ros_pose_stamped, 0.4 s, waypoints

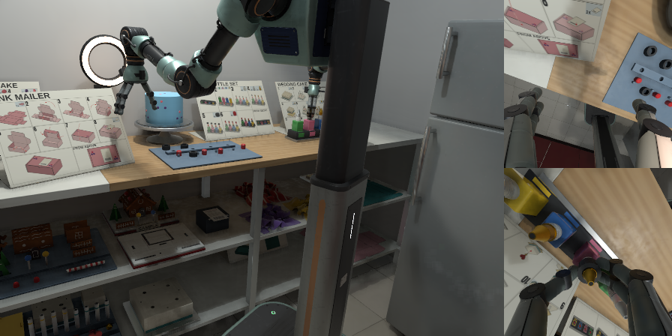R 388 -707 133, 1 4 -100, -51 86 3, 23, tips 0 -21 145, 12 20 147, -12 20 146. L 589 195 220, 0 0 -100, 0 -100 0, 126, tips 0 75 145, 12 -74 147, -12 -74 147. Base. Camera -520 997 466, 56 -76 -32, -79 -61 6
right_pose: {position: {x: 0.3875, y: -0.7071, z: 0.1333}, orientation: {x: -0.264, y: 0.964, z: 0.017, w: 0.009}}
right_gripper: {position: 0.0231}
right_thumb: {thumb_x: 0.0000, thumb_y: -0.0206, thumb_z: 0.1453}
right_index: {index_x: 0.0115, index_y: 0.0195, index_z: 0.1469}
right_middle: {middle_x: -0.0115, middle_y: 0.0198, middle_z: 0.1462}
left_pose: {position: {x: 0.5893, y: 0.1954, z: 0.2202}, orientation: {x: -1.000, y: 0.000, z: 0.001, w: 0.000}}
left_gripper: {position: 0.1261}
left_thumb: {thumb_x: 0.0000, thumb_y: 0.0751, thumb_z: 0.1455}
left_index: {index_x: 0.0115, index_y: -0.0741, index_z: 0.1465}
left_middle: {middle_x: -0.0115, middle_y: -0.0741, middle_z: 0.1465}
base: {forward: 0.0000, left: 0.0000, turn_left: 0.000}

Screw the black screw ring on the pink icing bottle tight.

right_pose: {position: {x: 0.3895, y: -0.7053, z: 0.1298}, orientation: {x: -0.264, y: 0.964, z: 0.019, w: 0.008}}
right_gripper: {position: 0.0082}
right_thumb: {thumb_x: 0.0000, thumb_y: 0.0008, thumb_z: 0.1370}
right_index: {index_x: 0.0115, index_y: 0.0034, index_z: 0.1413}
right_middle: {middle_x: -0.0115, middle_y: 0.0022, middle_z: 0.1396}
left_pose: {position: {x: 0.5894, y: 0.1958, z: 0.2200}, orientation: {x: -1.000, y: 0.000, z: 0.001, w: 0.001}}
base: {forward: -0.0001, left: 0.0002, turn_left: 0.000}
